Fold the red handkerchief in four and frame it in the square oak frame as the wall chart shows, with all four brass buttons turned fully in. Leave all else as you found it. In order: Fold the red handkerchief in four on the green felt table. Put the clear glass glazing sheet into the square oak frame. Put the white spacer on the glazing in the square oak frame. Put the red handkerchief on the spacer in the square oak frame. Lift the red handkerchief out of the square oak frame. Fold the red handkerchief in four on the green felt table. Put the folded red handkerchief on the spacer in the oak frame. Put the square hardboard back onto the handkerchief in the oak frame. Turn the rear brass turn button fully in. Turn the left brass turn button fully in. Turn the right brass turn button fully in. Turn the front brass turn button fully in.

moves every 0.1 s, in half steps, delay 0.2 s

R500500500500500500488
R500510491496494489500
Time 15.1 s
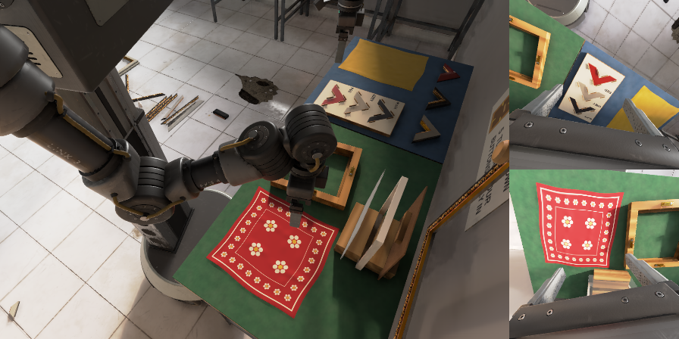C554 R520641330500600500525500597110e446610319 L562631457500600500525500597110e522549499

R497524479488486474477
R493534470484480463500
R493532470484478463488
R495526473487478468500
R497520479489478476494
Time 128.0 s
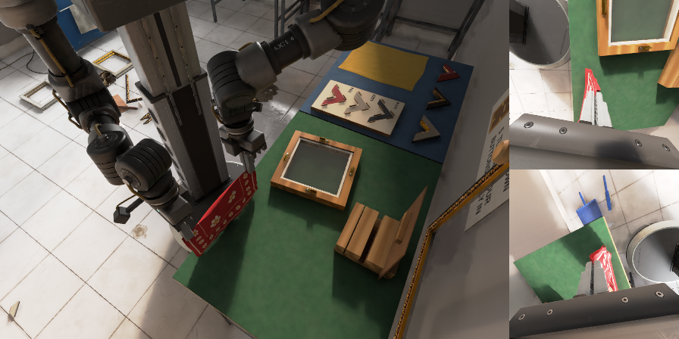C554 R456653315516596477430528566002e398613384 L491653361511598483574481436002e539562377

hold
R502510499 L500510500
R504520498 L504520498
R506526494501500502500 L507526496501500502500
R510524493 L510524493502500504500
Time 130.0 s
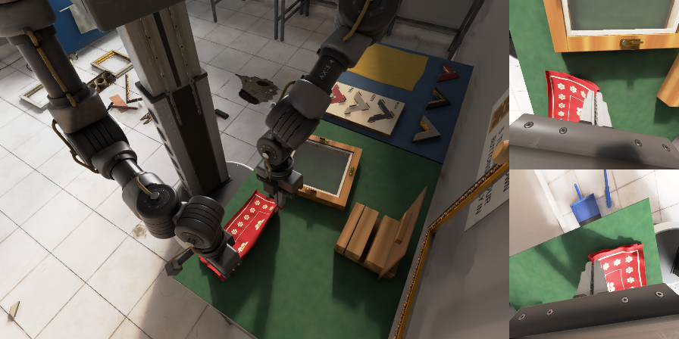C554 R477675299507599488423513563002e414611350 L512674345503599487578490438002e547568385

R521534484506496503510 L522534481499496503510
R513520491503496501507 L513522491498498501507
R505508497500498500500
L501500502500500500500
hold
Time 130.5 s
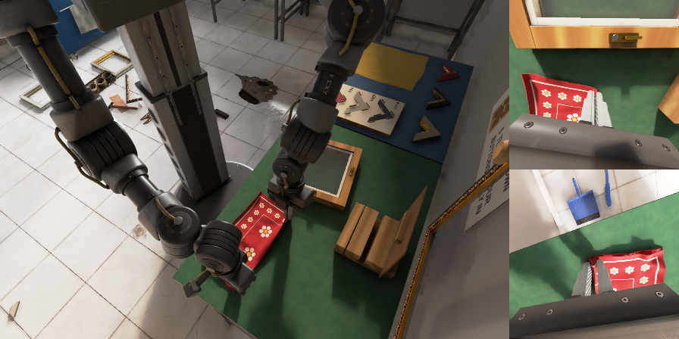C554 R482683295505600493421508560012e420608343 L517682341500599487579492439005e544572387

R500498500
hold
hold
hold
hold
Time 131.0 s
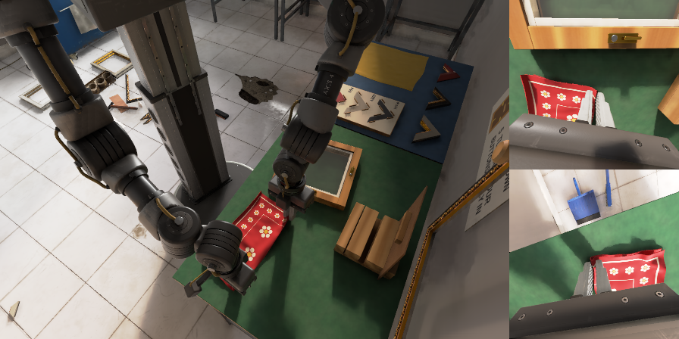C554 R482683295505600492421508560008e420608343 L517683341500599487579492439008e544572387

hold
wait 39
R500500500500500500505 L500500500500500500505
hold
R504500498 L501500497
R510500493 L508500493
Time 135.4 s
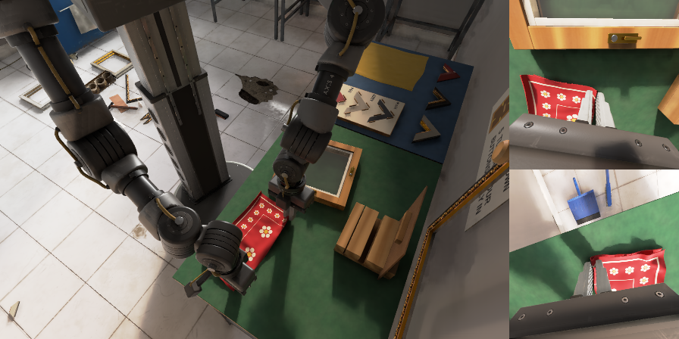C554 R482683295505600492421508560013e420608343 L517683341500599487579492439013e544572387

R517498489 L515498490
R519496485 L521496484
R520490487 L521490484499500498500
R515474490498500496500e506502506 L515468490497500495500e520474491
R505458497496502493505 L508446502493498492500e538462495
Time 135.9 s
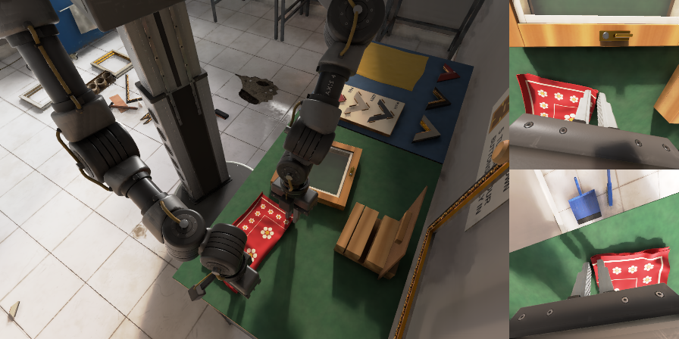C554 R485682293505600492421508560013e424606340 L520682338500599487579492439014e544571386

R495456503495512491500 L512436530494496489500
R490462507496524493509 L520444557497494490500
R484474513502540495500 L530452580500490491500
R483480514504554495504 L535460593502488495503e567478539
R478488519507562496500 L536464599502488495500
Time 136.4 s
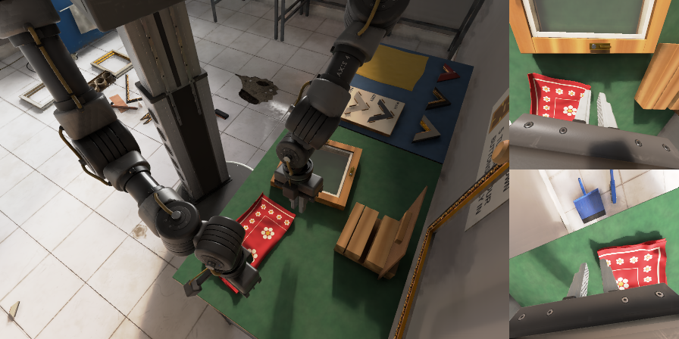C554 R485673293509599489429514569022e421609347 L524669345508598484580484442013e558563389

R477490520507562496504 L535464602503488494500
R478492519507560496500 L533462603503488494500
R477494517507558496505 L535462602503488494500e548482542
R479494516505556497500 L537464601503488494500e542480539
R479494516505558497504 L537464601503488494500e538480536
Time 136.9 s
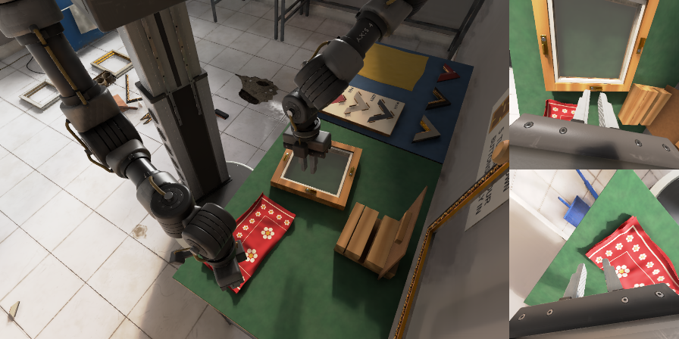C554 R480670297508599490474511596035e418612356 L532659370515598486585480451016e573558401

R481492515507558496500 L535464602502488492500e534482534
R480494518507556496504 L533466594503488494500
R480494518507556496500 L522478561503492496500
R477494517507556496505 L509492525501496497500
R479494516507556496500
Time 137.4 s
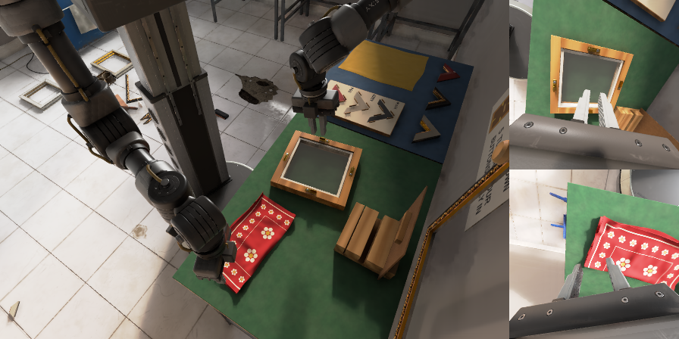C554 R475668301507599492524506597043e416613361 L541650394521597490588476459016e581553410

R481496515505554497500
R487498509504534498500
hold
hold
R502500499501500502500
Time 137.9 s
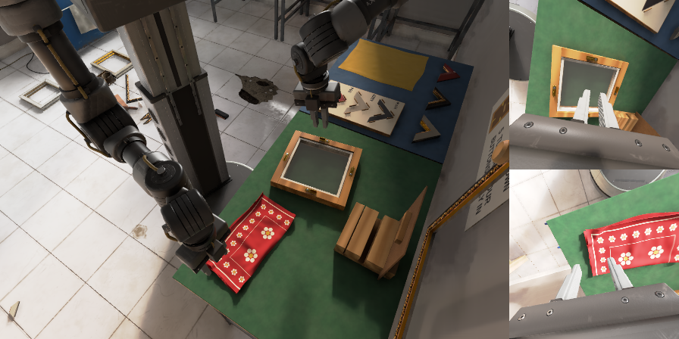C554 R470667305507600494561500579048e413613365 L541650396522597490588476460016e581554409

hold
L500500500
R500506500502500499500
R502520499505502502500
R505532497506502503500
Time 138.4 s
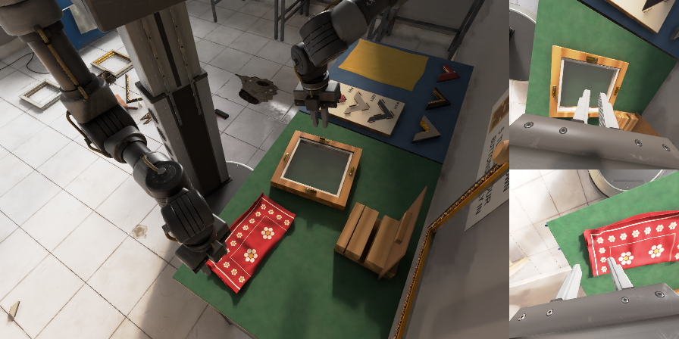C554 R470667305507600495561500579048e414613364 L541650396522597490588476460016e581554409

R507534496506502503500
R505534497508502502500
R505534497508504502500
R504534498506504503500
R502534499504502503500
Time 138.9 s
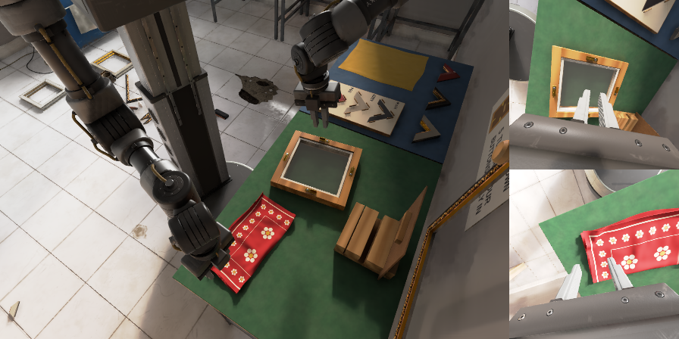C554 R472675304504600501562496578048e420612362 L541650396522597490588476460016e581554409

R502532499
R500532500
R501524502500500500490
R505512504502500499500
R507502508501500497481
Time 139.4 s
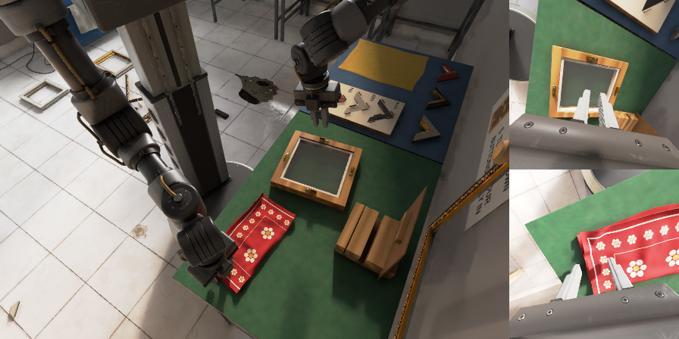C554 R472684304503600504564495577048e423611360 L541650396522597490588476460016e581554409

R510502510503500496500
R508502511505500497490
R511502512505500497500
R508502511506500494490
R510502510509500491500
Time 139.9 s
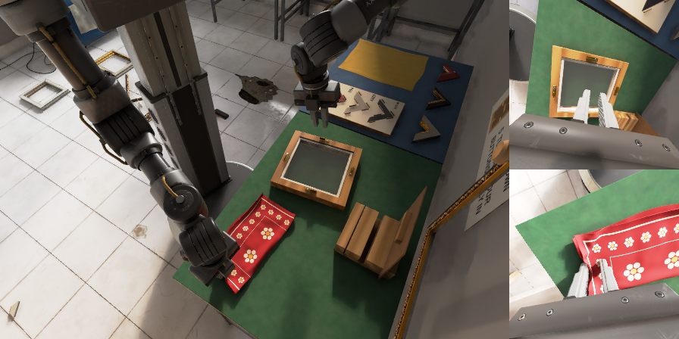C554 R473684305504600506564493577020e425611362 L541650396522597490588476460016e581554409

R507502510508500493495
R509504513505500497495
R507504508
hold
hold
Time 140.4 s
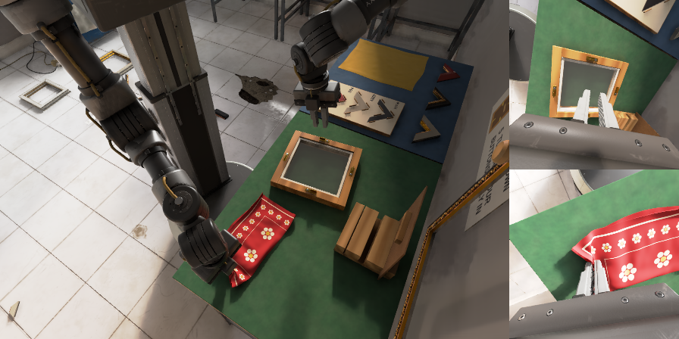C554 R475684308509599511563486576004e427611363 L541650396522597490588476460016e581554409

hold
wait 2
R507476508487500498500
R512448514475500496500
R519430522469502494500
R523430526471502493500
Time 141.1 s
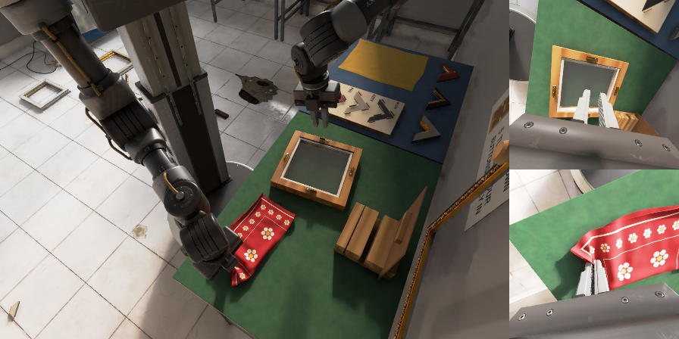C554 R477680309510599502563492577004e423612367 L542650395522597490588476460016e581554409

R532430533476502493500
R538434536479502491500
R548444542484502491500
R552458549486500492500
R555476554488500495500
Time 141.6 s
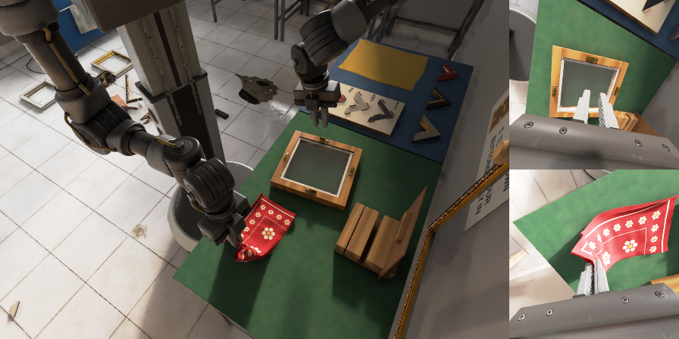C554 R486663318516597481565504576004e408613362 L541650396522597490588476460016e581554409

R554494557489502497500
R550512555493502499500
R544524551496502500500
R538536550496500502500
R531544549497500504500
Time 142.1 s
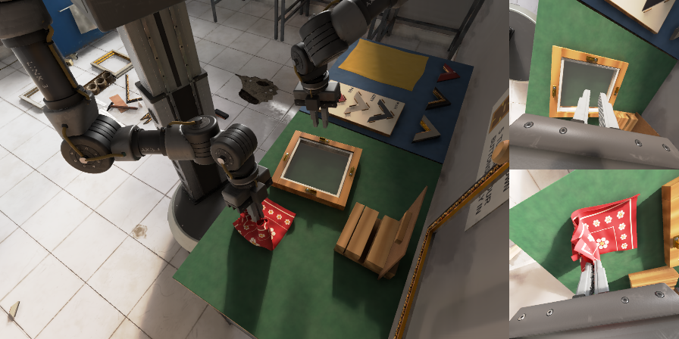C554 R498662331518595473566509575004e413611350 L541650396522597490588476460016e581554409

R525552546500502504500e542502539
R518556542501502506500
R515560540501500506500
R515554535500500504500
R510534522
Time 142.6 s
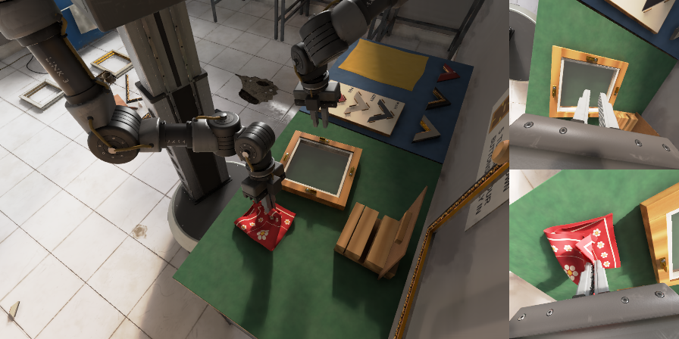C554 R505676342513595472566513574004e423611359 L541650396522597490588476460016e581554409

R503512510
R498502501500500500500
hold
hold
R500500500500500500506
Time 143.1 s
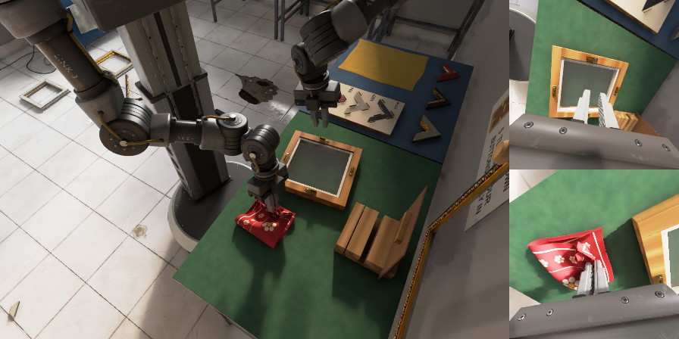C554 R506680345512595472566513574004e426611362 L541650396522597490588476460016e581554409

hold
R500500500
R500500500500500500497
hold
hold
R500498500
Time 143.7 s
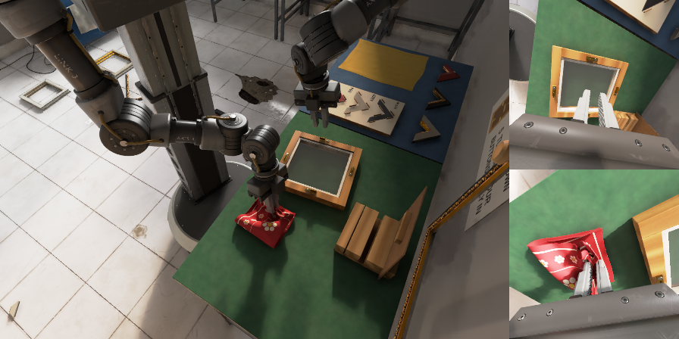C554 R506680345512595472566513574010e426611362 L541650396522597490588476460016e581554409

R500498500500500500505
hold
hold
R500500500500500500505
hold
